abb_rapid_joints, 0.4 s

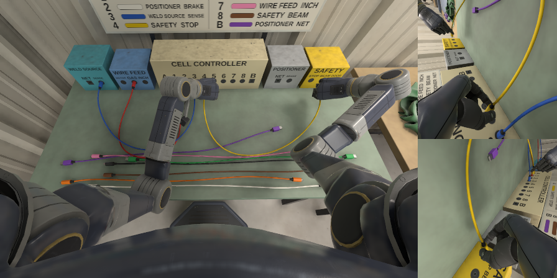R joints 25 45 28 61 25 -94 -152, 588 -456 74, 70 -23 -67, 5 96 -28, 1, tips 15 36 124, 15 61 126, 6 45 63, -10 43 56, -22 42 51. L joints -25 25 9 87 14 -67 -91, 583 14 76, 70 17 -69, -6 98 18, 2, tips 15 -35 125, 16 -59 127, 7 -45 63, -10 -43 56, -22 -42 51. Torso joints 620. Base. Head 0 63. Camera 97 -2 620, 45 0 -89, 0 -100 0
T_ROB_R: MoveAbsJ [25.4,45.0,27.6,61.4,25.3,-94.1,-151.9], vmax, fine, tool0;
T_ROB_R: g_MoveTo 1.4;
T_ROB_R: Set_thumb [15.2,36.2,124.0];
T_ROB_R: Set_index [15.4,60.7,125.7];
T_ROB_R: Set_middle [6.4,44.6,63.2];
T_ROB_R: Set_ring [-10.4,42.7,56.4];
T_ROB_R: Set_little [-21.7,41.6,51.0];
T_ROB_L: MoveAbsJ [-25.3,25.1,9.5,87.4,13.9,-66.8,-91.3], vmax, fine, tool0;
T_ROB_L: g_MoveTo 2.3;
T_ROB_L: Set_thumb [14.5,-34.7,124.7];
T_ROB_L: Set_index [15.8,-58.7,126.7];
T_ROB_L: Set_middle [6.8,-45.1,62.8];
T_ROB_L: Set_ring [-9.9,-42.8,56.1];
T_ROB_L: Set_little [-21.8,-41.8,50.8];
Set_torso [619.6];
Set_base [0.0,0.0,0.0];
Set_head [-0.1,63.1];

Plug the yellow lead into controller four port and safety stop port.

T_ROB_R: MoveAbsJ [27.0,51.3,25.5,46.2,24.6,-87.5,-156.3], vmax, fine, tool0;
T_ROB_R: g_MoveTo 0.0;
T_ROB_R: Set_thumb [16.2,50.0,119.1];
T_ROB_R: Set_index [17.6,45.8,120.7];
T_ROB_R: Set_middle [6.3,44.6,63.1];
T_ROB_R: Set_ring [-10.0,42.4,56.6];
T_ROB_R: Set_little [-21.2,41.6,50.9];
T_ROB_L: MoveAbsJ [-23.1,30.6,11.6,75.9,17.7,-63.0,-99.8], vmax, fine, tool0;
T_ROB_L: g_MoveTo 0.0;
T_ROB_L: Set_thumb [16.4,-52.0,119.1];
T_ROB_L: Set_index [19.0,-41.4,119.5];
T_ROB_L: Set_middle [6.7,-44.9,63.3];
T_ROB_L: Set_ring [-10.0,-42.9,56.0];
T_ROB_L: Set_little [-21.5,-41.8,50.7];
